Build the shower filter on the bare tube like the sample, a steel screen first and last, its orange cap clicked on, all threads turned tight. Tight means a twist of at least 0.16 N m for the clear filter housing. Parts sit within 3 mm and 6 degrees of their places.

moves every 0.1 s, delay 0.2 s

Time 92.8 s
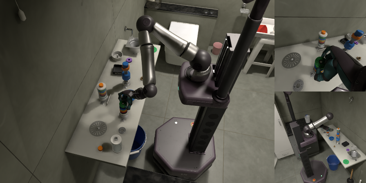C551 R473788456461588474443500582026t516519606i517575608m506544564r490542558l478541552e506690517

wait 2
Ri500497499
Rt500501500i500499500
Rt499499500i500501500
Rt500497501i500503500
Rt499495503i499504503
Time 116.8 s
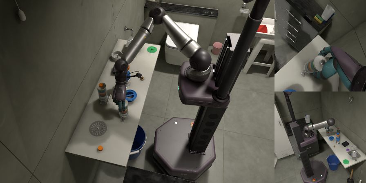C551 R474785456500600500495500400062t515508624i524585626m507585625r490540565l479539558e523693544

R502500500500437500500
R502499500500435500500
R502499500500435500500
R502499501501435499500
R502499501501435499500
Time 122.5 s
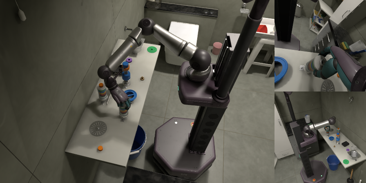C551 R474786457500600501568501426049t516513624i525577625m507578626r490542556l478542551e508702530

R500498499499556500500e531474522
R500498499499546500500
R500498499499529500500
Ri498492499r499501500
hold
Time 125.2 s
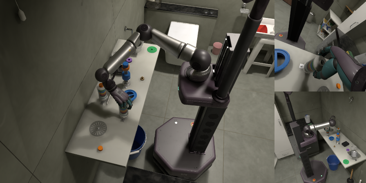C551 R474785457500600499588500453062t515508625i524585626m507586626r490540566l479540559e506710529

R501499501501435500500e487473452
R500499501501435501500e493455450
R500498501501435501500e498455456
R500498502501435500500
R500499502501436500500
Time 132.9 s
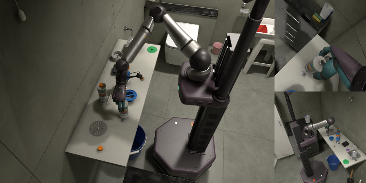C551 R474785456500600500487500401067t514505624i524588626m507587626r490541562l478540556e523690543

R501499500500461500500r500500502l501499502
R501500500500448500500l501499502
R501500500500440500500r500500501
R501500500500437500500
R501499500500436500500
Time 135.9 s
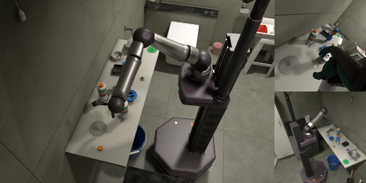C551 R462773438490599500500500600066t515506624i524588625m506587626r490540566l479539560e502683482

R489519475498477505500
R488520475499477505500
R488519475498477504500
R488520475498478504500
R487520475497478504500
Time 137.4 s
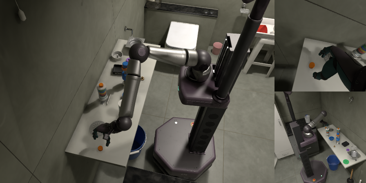C551 R445800404484596476417500556066t515506624i524588625m506587626r490540566l479539560e497697471

R501501500
R501500501
hold
hold
hold
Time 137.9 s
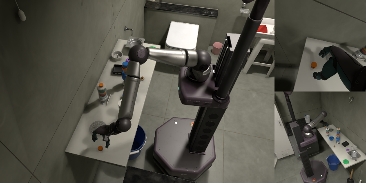C551 R444802403484596475416500555066t515506624i524588625m506587626r490540566l479539560e497700470

R500505500t500512500i500488500m500488500
R499512498
R498521496t500512500i500489500m500487499
R497524495t500504500i500494500m500494499
R498522496t500502500i500495500m500496500
R498516497t500503500i500497500
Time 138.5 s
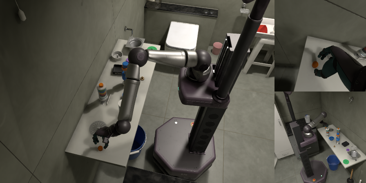C551 R443807402484596475416500555041t515518624i524575626m506574625r490540566l479539560e496702469

R499509499t500499500m500499500
R500505499t501505499i500497499m500497499l500500499
Rt500502500i500500499m500500499l501500500
R501500500i500501500m500501500
hold
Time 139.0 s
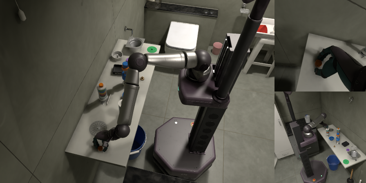C551 R442813401484596475416500555033t515522624i524570625m506570625r490540566l478539559e496708466

hold
Rt500505500i500496500m500497501
Ri500495500
Rt500505500i500495500m500496501
Rt500504500i500495500m500495500
Rt500504500i500495500m500495500
Rt500499500i499500500m500495500
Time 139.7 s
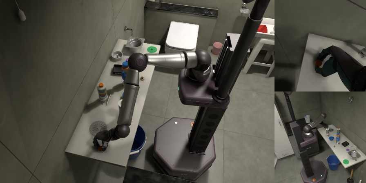C551 R442813401484596476416500555026t515527624i524567625m506568625r490540566l479539559e496708466

Rt500504499i499499499m500499499
Rt501509498i499497499m500498499r500500498l500501498
Rt501512497i500495499m500497499r500500497l500500497
Rm500496499
R502496502i499494499r500500497l501500497
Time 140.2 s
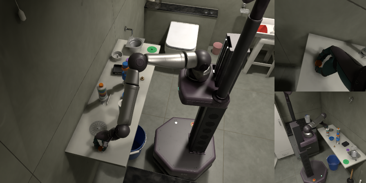C551 R442813401484596476416500555022t515527624i523565625m506565625r490540565l479539559e496708466

R502490503r500500497e500495504
R505480509500501500500t500508498l501501498e500487511
R510469517500502501500t500506499i500495499m500497499r500501497l500500498e502476518
R516462528500504500500l500501498
R521459535500505500500r500501498
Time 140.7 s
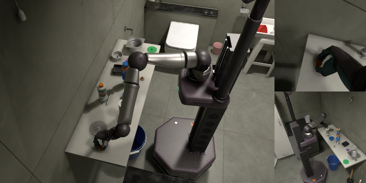C551 R443811401484596475417500555021t515529624i523565626m507565625r490540561l479540555e496706467

R524459542500507500500t501508498r500501498l500501499
R526461545500507500500t501510498m499496499l500501499
R527463547500508500500t501511497i499495498r500501498l500501499
R528464548500508500500m500496498l500501499
R528464548501508500500r500501499e521462534
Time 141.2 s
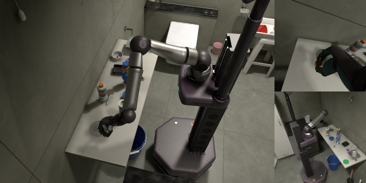C551 R450796414482596477420500560022t515528624i524565626m507565625r490542558l479541552e499690479

R528464548501507499500i499494498
R528465548500507499500
R528466549500507500500
R529471548500508500500
R529478547500507500500
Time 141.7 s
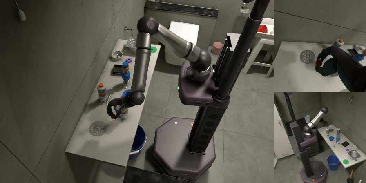C551 R462779436479596479428500570021t515529624i524565625m507565625r490543556l478542551e509672494

R526490540500506499500
R520501531500504500500t501508498i499495499m500496499
R513507519t501506498i499496499m500497499
R506508510500502500500
R503505504r500500501
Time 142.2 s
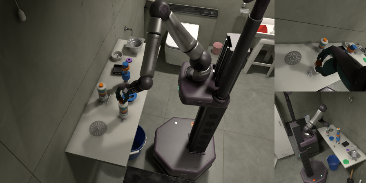C551 R473771455477596481435500576021t515529624i524565625m507565625r490543556l478542551e522660504

Rt501507499l501499501
R501500500501500500500
hold
hold
R501499501
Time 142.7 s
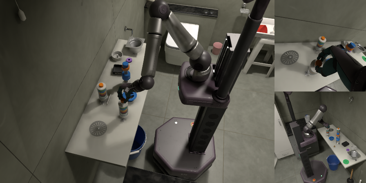C551 R474773457477596481437500577022t515528624i524565625m507565625r490543557l479541552e522661505

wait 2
R501501501
R501503502
R501504502e496506504
R501505502e496506504
R501505501e495506503
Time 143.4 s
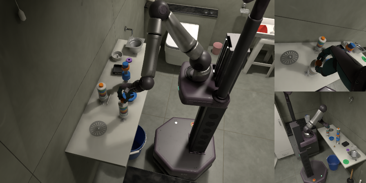C551 R474774457477596482436499577022t515528624i524565625m507565625r490543557l479541552e521661504

R501505501e495504500
R501505500
R501505500
R501505501
R501505501
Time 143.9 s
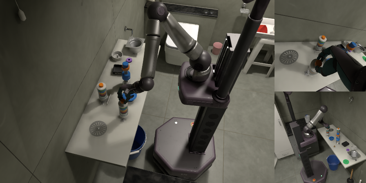C551 R474776457477596482436499577022t515528624i524565625m507565625r490543557l479541552e519663505

hold
R501502500
R501501501
hold
hold
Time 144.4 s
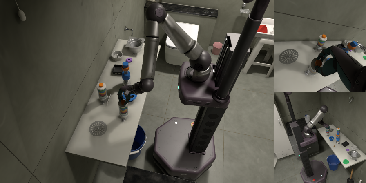C551 R474778457477596482436499577022t516528624i524565625m507565625r490543557l479541552e518665505

hold
Rt500504499i499498500m500499500
Rt499500500i500499500m500500501
Rt500498500i500502500m500502500
Rt500496500i500504500m500504500
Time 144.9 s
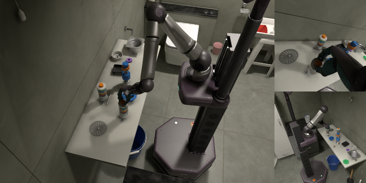C551 R474779457477596482436499577022t516528624i524565625m507565625r490543557l479541552e517665505

Rt500493500i500508500m500508500r500500502l500499502
Rr500498504
Rt500497500r500500504l500499505
Rr500498506
R501496500l500499504
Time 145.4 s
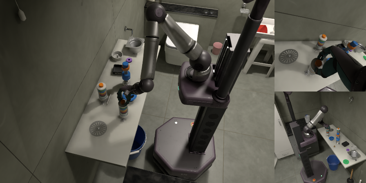C551 R474779458477596482436499577037t515520625i524573625m507572625r490541560l479540554e517665505

R501491500l500500502
R503486496l500500502
R507484488r500500501
R509488483
R508495482
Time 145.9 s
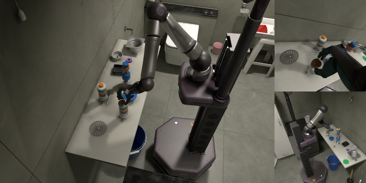C551 R474776457477596482436499577038t515520625i524573625m507573625r490540565l478539559e519663505

R506502487
R503506494
R502507499
R501508501
R501510500
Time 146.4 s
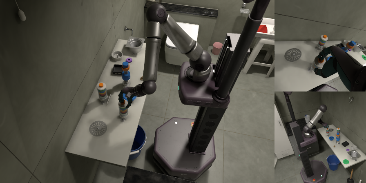C551 R477775451477596482437499577038t515520625i524573625m507573625r490540566l478539560e518663500

R502511500m499502502
R502512500
R502513500m499504504
Rm499504505
Rm499505506
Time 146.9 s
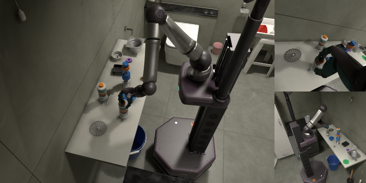C551 R476776451476596483437497577037t515520625i524573625m507571622r490540566l478539560e517664499

Rm499506507
Rm498507507
Rm498508508
Rm498509508
R503510499t500488500i500512500m497524506
R503505499t500476500i500524500m497535505
R503493501t500472499i500529499m496548500
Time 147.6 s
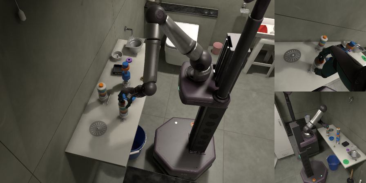C551 R476776451475596484437496577036t515520625i524573625m506570623r490540566l478539560e516664499

R501478504497500498500t500480498m496548497e520484513
R506464508t500489498m497546490e534473516
R517451509m502502498e549463515
R530451511m504486504e558460511
R538458512m503482505
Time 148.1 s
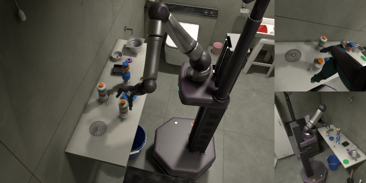C551 R477770451477596482436499577096t515490623i524605624m502622622r490540566l478539560e522659502

R537469512
R532477511
R524484508
R518489506
R512493504
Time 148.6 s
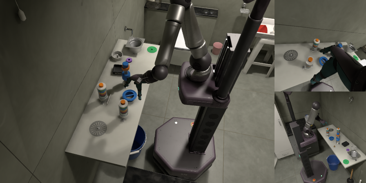C551 R490753456477595481436500577096t515487623i524605624m506607625r490540566l478539560e547644505

R507496503
R503497501
hold
hold
hold
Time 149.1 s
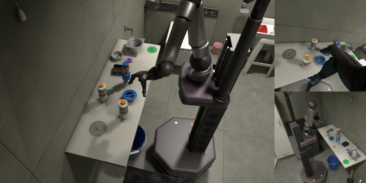C551 R495750458477596481436500577096t515487623i524605624m506607625r490540566l478539560e557640504

hold
hold
hold
hold
hold
